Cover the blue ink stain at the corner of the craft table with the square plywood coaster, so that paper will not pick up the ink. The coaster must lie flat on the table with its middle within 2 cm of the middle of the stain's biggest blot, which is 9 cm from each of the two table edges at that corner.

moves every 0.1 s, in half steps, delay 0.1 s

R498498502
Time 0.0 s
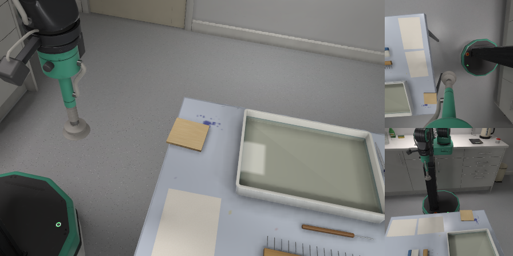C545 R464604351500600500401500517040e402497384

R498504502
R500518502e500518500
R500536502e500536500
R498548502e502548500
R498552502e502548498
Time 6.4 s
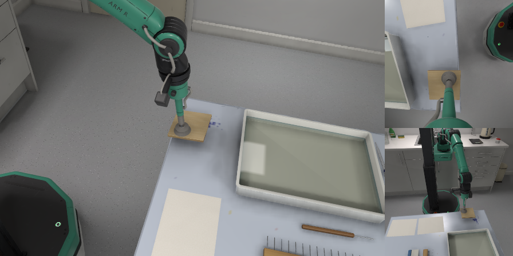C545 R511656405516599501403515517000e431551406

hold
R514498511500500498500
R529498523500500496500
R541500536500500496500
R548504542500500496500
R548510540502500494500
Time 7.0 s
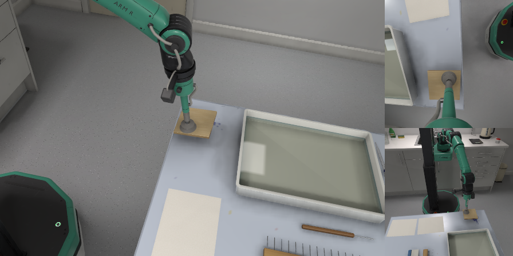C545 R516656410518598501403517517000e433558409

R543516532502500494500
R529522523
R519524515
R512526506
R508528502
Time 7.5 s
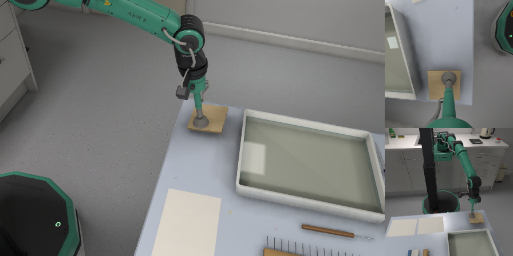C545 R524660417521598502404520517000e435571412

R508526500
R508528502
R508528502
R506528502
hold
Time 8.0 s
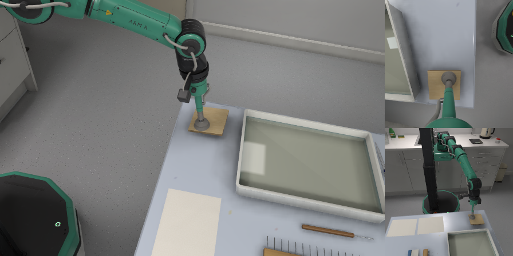C545 R524662417521598501404520518000e435576412

hold
R502516502
R502506502
R502504502
R502504500
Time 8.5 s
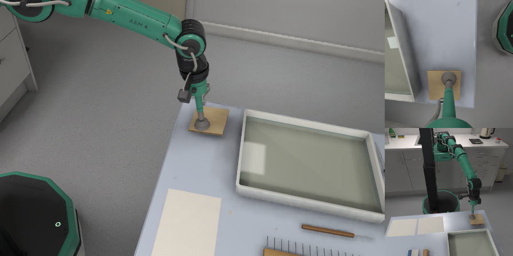C545 R524662417521598501404520517000e435573412

hold
hold
R506496502
R506488502
hold
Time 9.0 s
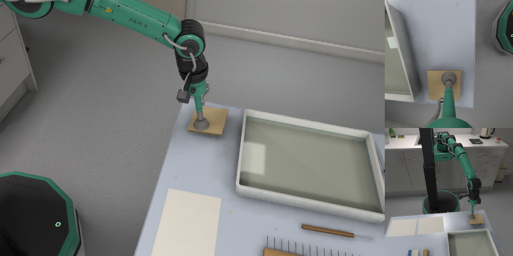C545 R524661417521598502404520517000e435571412

R506496502500500500530
hold
hold
hold
hold
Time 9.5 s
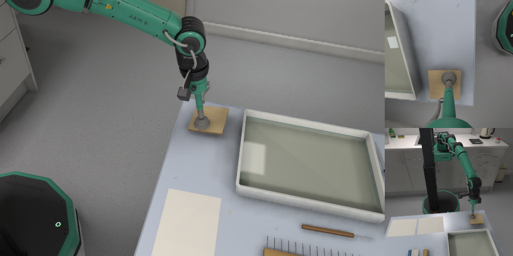C545 R525661417520598502404520518040e435570412

R496494500
R494496500
R494486500
R494474500
R490456500
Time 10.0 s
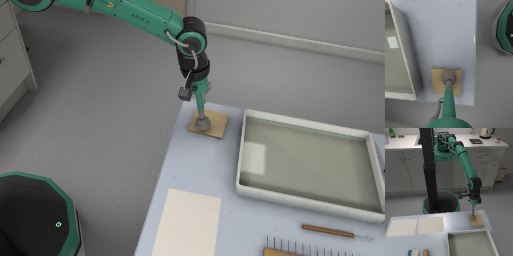C545 R524659417521598502404520518040e434565412

R482444499498500502500
R476426499
R470420499500500504500
R470424499500500504500
R474440499500500504500
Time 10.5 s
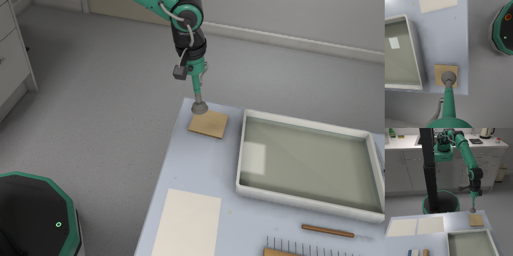C545 R519642417520598501403519517040e430547411

R482466499
R492488500
hold
hold
hold
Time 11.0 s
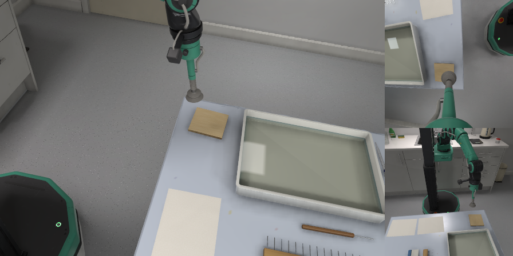C545 R517636416518598501403518517040e429543411

hold
R496496500
R494494500
hold
hold
hold
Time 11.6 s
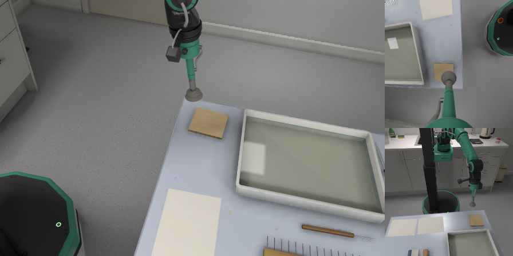C545 R516635416518598501403518517040e428542411

hold
hold
R498498500
hold
hold
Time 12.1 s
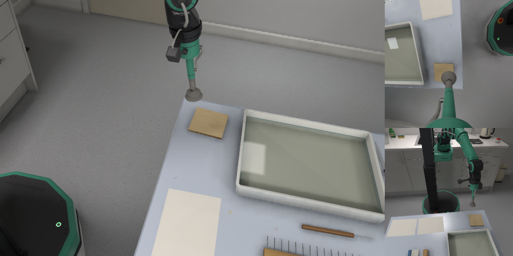C545 R516635416518598501403518517040e428542411

hold
hold
hold
hold
hold
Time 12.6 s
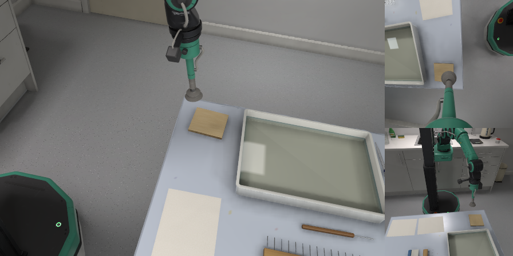C545 R516635416518598501403518517040e428542411

done
